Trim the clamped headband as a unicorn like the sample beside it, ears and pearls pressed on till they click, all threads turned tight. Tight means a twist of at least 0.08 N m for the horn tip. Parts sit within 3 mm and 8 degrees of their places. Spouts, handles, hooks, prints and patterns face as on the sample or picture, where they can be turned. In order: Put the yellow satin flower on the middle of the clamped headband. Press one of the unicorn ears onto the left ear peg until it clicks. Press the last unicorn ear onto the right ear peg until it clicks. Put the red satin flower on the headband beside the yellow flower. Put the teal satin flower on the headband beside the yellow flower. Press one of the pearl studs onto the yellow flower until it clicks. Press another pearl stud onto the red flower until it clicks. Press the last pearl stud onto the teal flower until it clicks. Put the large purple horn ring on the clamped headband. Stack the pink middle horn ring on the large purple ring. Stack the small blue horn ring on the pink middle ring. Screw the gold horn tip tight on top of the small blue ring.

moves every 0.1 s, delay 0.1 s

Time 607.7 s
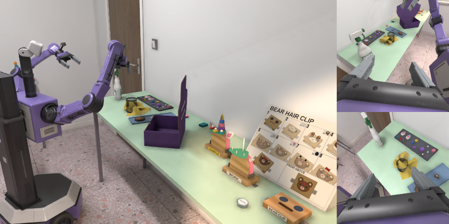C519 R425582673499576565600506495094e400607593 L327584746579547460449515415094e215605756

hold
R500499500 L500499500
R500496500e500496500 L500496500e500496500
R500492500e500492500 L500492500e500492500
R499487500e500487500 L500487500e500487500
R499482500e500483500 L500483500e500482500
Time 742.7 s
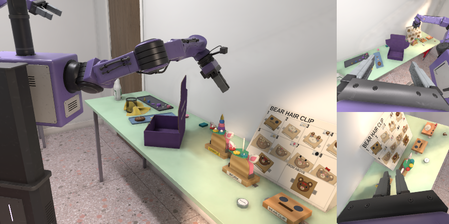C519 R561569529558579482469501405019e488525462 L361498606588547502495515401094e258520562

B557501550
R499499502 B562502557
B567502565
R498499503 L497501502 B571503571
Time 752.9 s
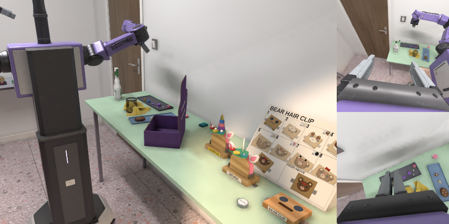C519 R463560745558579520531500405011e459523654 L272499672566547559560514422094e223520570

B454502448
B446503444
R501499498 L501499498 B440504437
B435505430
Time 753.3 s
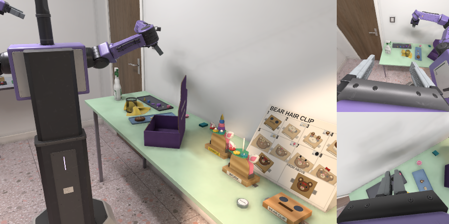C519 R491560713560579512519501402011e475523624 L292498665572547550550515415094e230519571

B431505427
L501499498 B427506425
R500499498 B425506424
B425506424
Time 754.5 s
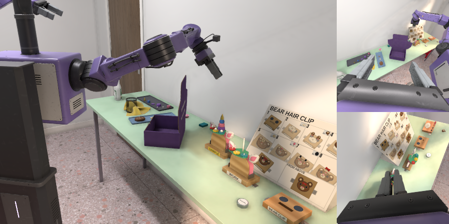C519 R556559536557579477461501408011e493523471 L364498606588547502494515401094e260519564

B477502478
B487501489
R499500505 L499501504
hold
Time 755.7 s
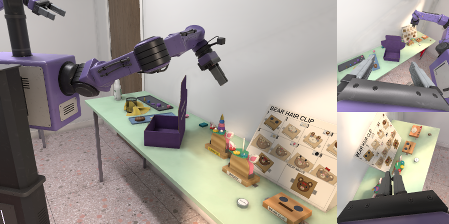C519 R556560514555579473455501411011e489523453 L369498597588547496487515402094e262519561

L500500499
hold
hold
R502507498
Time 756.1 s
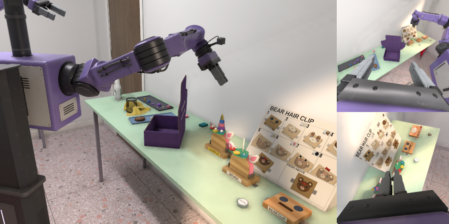C519 R556560513555579473455501411011e489523453 L369498597588547496487515402094e262519561

R504516494
R508530488
R511541484
R514550480
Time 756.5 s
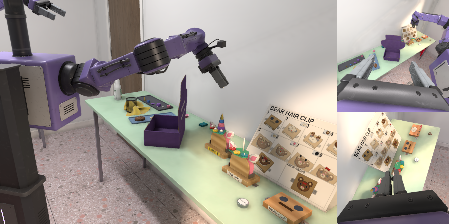C519 R557564512555579473455501411011e489525452 L369498597588547496487515402094e262520561

R515555479e500513492
R516558478500501500500e500512493
R515559478e500511494
R515559477e502512497
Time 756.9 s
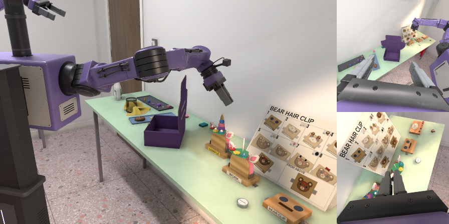C519 R561578506555579473455501411011e489529449 L369498597588547496487515402094e262520561

R516558477
R516558477
R515557478
R513551481
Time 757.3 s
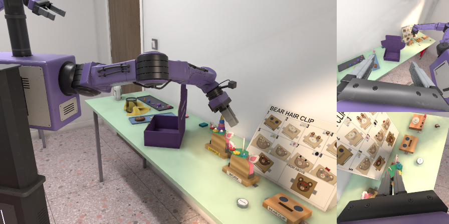C519 R567600498555579472454501411011e490534448 L369498597588547496487515402094e262520561

R510544485
R506534491
R503525495e505504507
R501514498
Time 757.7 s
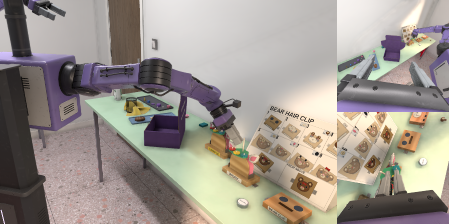C519 R571616493555579472454501411011e492538449 L369498597588547496487515402094e262520561

hold
hold
R500500500
hold
hold
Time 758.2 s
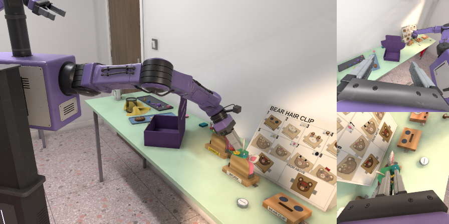C519 R572620492555579473454501411011e492538450 L369498597588547496487515402094e262520561

R500502500
R500503500
R500503500500501500500
hold
hold
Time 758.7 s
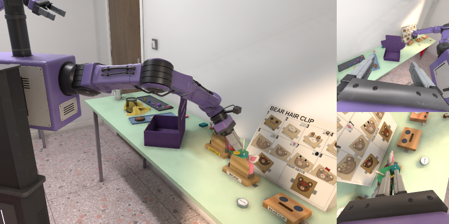C519 R572620492555579472454501411011e493539451 L369498597588547496487515402094e262520561

hold
R500502500
R500503500
R500505500
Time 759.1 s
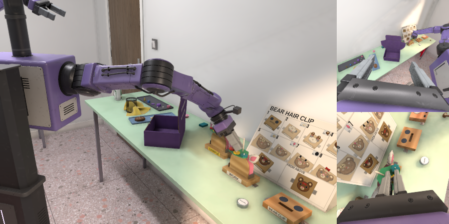C519 R572621492555579472453501412011e493539451 L369498597588547496487515402094e262520561

R500507500
R500508500
R500509500
hold
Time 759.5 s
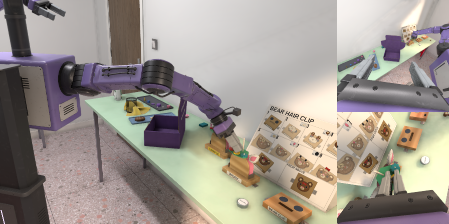C519 R572622492555579472453501411011e493539451 L369498597588547496487515402094e262520561

hold
R500504500
R500501500
hold
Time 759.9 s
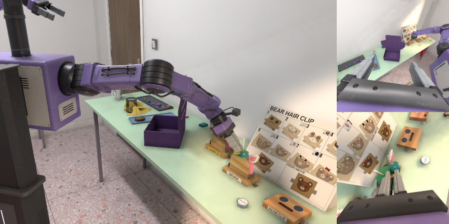C519 R572622492555578472454501411011e493540452 L368498597588547496487515402094e262520561

hold
L500499500
hold
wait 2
R500500500500500500510
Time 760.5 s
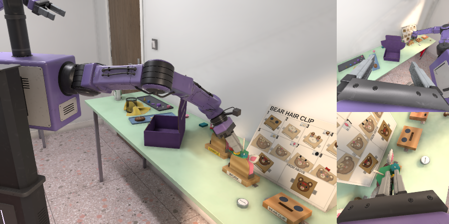C519 R572622492555579472454501411011e493540451 L369498597588547496487515402094e262520561

R500500500500500500507
hold
hold
hold
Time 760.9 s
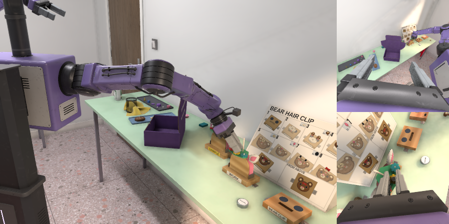C519 R572622492555579472454501411018e493540451 L369498597588547496487515402094e262520561

hold
R496494502
R491487505
R486475507
R484466508
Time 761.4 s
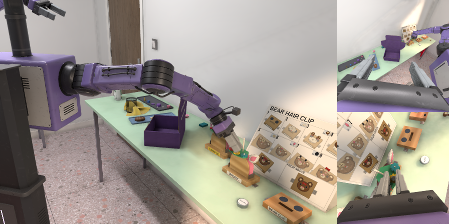C519 R571621492555579472453501412018e493539451 L369498597588547496487515402094e262520561

R486454507e489484488
R489446506e489483490
R492440504499501501500e489482491
R493437503e489483492
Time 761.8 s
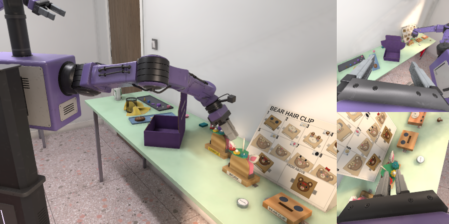C519 R566610495555579472454501411018e489535447 L369498597588547496487515402094e262519561

R494436502e490483494
R494436502500501500500e490483495
R495440502e492484498
R495445502e493485499
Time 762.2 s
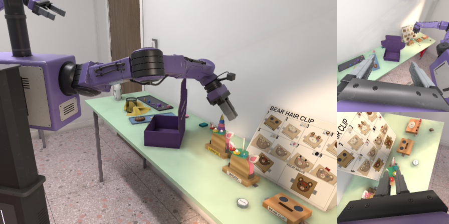C519 R564587496554579471453500412018e486529444 L369498597588547496487515402094e262519561

R496458502500501500500e496489501
R497470501e497491502
R499483501
hold
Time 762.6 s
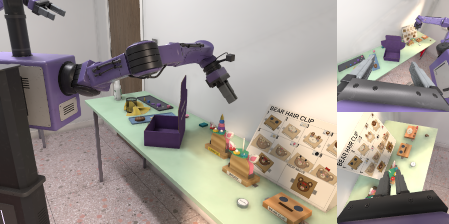C519 R562572497554579471452501412018e484525444 L369498597588547496487515402094e262519561

hold
hold
hold
B502500502
B509500509
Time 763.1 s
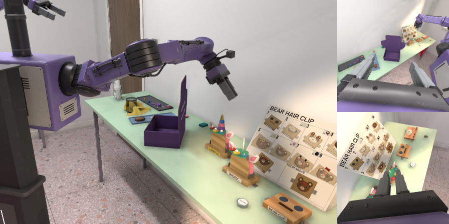C519 R562570497554579471452501412018e484524444 L369498597588547496487515402094e262520561

B518500518
B529500525
B538500528
R500501505 L500502505 B547501536
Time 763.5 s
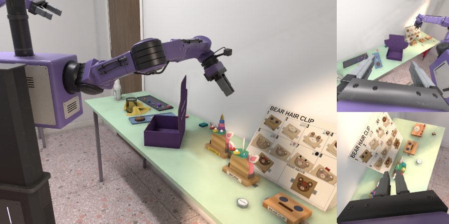C519 R562569515556579475458501409018e487524458 L363498602588547502494515401094e259520560

B554501546
B561501554
R499499502 B566502560
L497501502 B570503568
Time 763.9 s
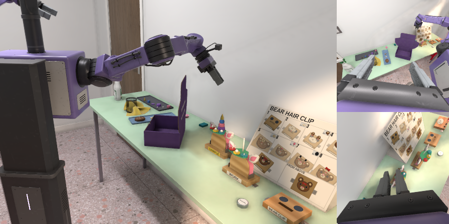C519 R560570563559579482471501404018e493524496 L350498622587547514507515401094e253520565

R498499503 B572503573
B573503574
B573503575
B572504575
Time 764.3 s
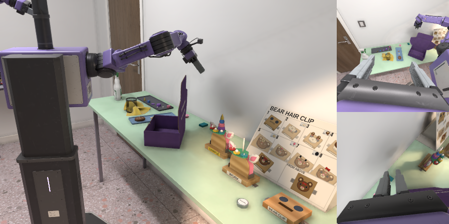C519 R544570630561579494490500400018e492524551 L327498645583547531527515405094e243520570

B569504573
B565503569
B559503562
B553502555
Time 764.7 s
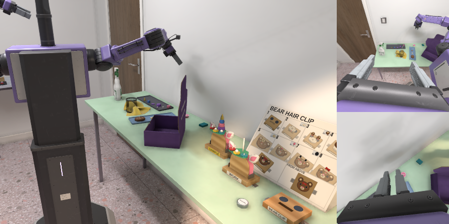C519 R515570691561579507510500401018e480524603 L299498662575547547546515412094e232520571

B545502548
R502499497 B537501538
L502499498 B527501530
B517500518
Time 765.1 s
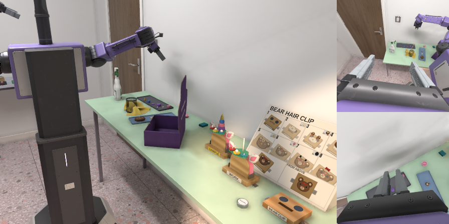C519 R488570729560579515524500403018e466524637 L278498670568547557557514419094e225520571

R503499497
R504499496
R503500496 L503498497
R501500498
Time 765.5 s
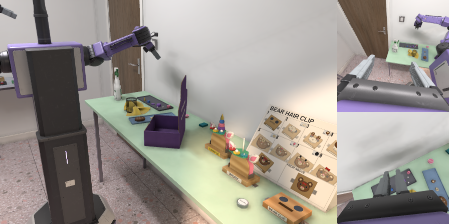C519 R482570736559579517527500404018e463524643 L274498672566547559560515421094e223520571

hold
hold
hold
hold
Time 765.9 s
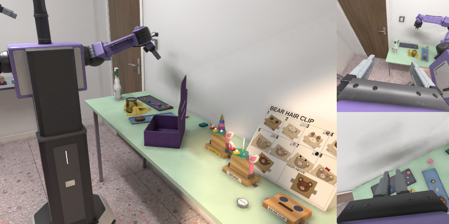C519 R482570736559579517527500404018e463524643 L274498671566547559560515421094e224520570

hold
hold
hold
R499507498
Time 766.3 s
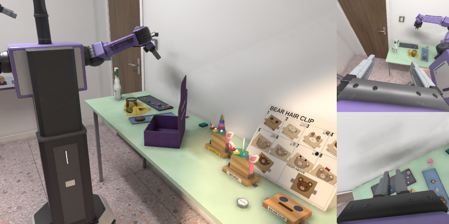C519 R482570736559579517527501404018e463524643 L274498671566547559560515421094e224520570

R500517494
R501531489
R501543486
R500553483500499500500e504509489
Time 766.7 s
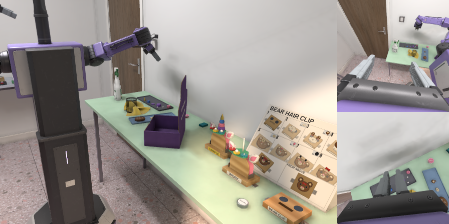C519 R482574734559579517527500404018e463525642 L274498671566547559560515421094e224520570

R499559481
R499561480
R499562480
R499562480500499501500
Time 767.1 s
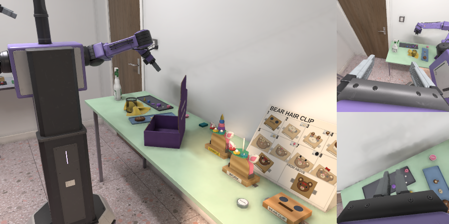C519 R482592729559579518528500404018e465529639 L274498671566547559560515421094e224520570

R500562480e503510499
R500562480e502509503
R500562479500499500500
R499562479
